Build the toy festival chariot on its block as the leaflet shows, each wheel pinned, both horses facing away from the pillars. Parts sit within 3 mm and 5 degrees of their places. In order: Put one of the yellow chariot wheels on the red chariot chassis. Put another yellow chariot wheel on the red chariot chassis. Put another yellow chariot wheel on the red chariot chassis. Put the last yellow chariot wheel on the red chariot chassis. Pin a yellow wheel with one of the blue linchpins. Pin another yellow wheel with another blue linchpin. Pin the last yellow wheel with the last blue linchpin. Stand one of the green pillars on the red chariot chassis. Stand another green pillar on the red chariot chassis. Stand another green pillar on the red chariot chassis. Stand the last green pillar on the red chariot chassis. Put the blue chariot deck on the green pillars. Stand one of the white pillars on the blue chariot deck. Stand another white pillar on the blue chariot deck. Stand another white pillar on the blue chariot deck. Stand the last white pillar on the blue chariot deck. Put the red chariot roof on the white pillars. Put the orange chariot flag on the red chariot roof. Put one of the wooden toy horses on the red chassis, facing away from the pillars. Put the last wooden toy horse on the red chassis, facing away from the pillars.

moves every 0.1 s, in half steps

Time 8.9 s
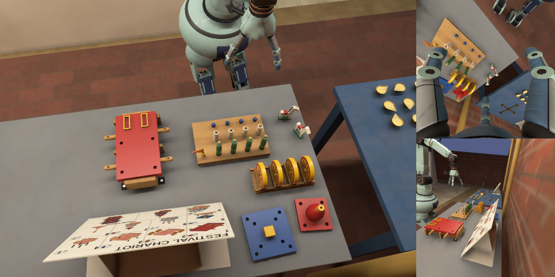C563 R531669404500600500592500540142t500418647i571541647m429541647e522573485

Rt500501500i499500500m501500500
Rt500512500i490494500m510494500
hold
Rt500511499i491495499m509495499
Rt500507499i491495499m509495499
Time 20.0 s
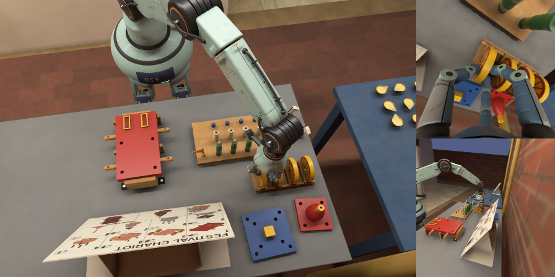C563 R542722333500600500599500515016t500480647i514508646m490507647e491624395

Rt500524487i474485482m522485481
Rt500522488i480486485m520485483
Rt500522488i483486486
Ri483486486
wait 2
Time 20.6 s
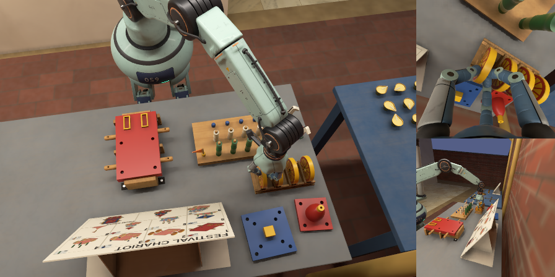C563 R542722333500600500599500515007t500483646i506507643m495507644e491624395

R502480499
R500458500
R498432501
R496412501
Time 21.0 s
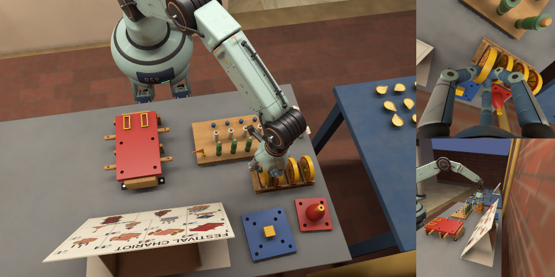C563 R542713333500600500599500515007t500483646i505507643m495507644e490620396

R476420506
R451438512
R421466518
R399490523
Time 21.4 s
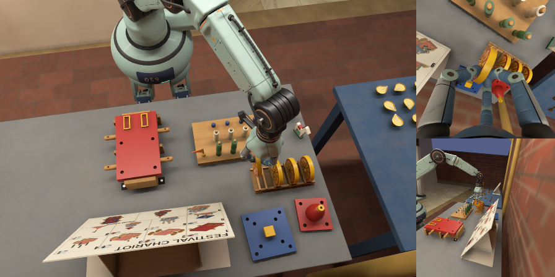C563 R532700335500600499599500515007t500483646i505507643m495507644e482607401

R387504524
R386506525
R382504528
R382504528
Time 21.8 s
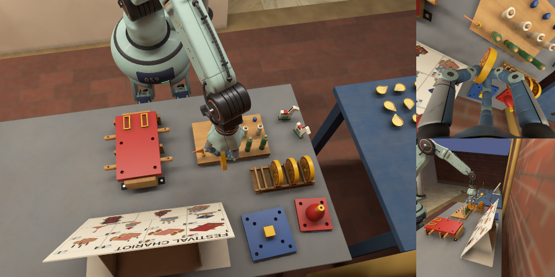C563 R507701341501600499599500515007t500483646i505507643m495507644e468595407

R384506526
R386508525
R400520521
R419536520
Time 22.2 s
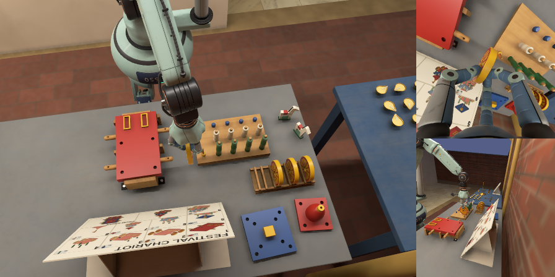C563 R485703346501600499599499515007t500483646i505507643m495507644e458589412

R450560511
R476574506
R494564502
R500542500
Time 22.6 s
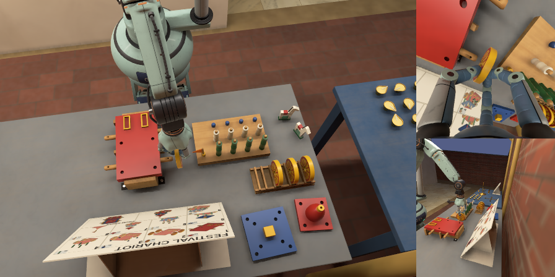C563 R475717348500600500599500515007t500483646i505507643m495507644e457592407

R500520500
hold
hold
hold
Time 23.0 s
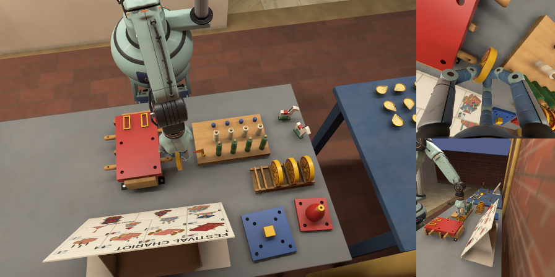C563 R475720348500600500599500515007t500483646i505507643m495507644e458594405

R500500500500498503500
R499500498499498506500
R493500498499500506500
R488498497
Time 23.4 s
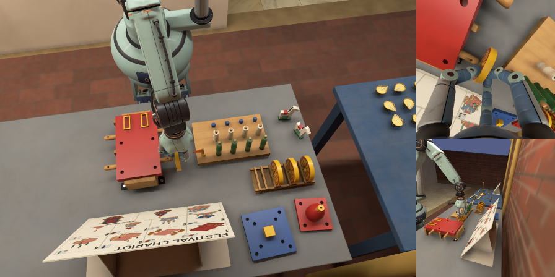C563 R474720348497600499599503515007t500483646i505507643m495507644e458594405

R485498497500500503500
R483500498
R478500497
R469500496
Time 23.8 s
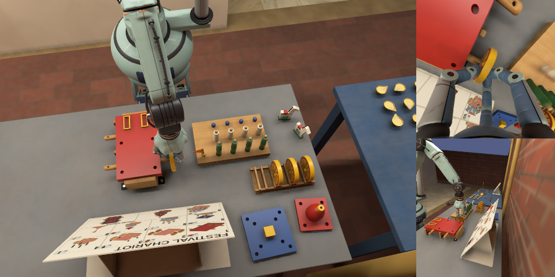C563 R469720347496600499599504516007t500483646i505507643m495507644e457594405

R465500494
R468500494
R474500495
R482500499
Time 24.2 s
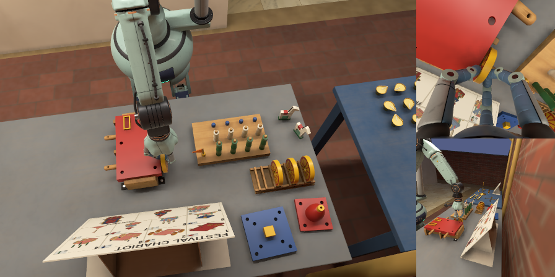C563 R463720346496600499599504516007t500483646i505507643m495507644e454593405

R490500500
hold
hold
Rt500519490i485488488m516487487
Rt500510495i496494496m504494495
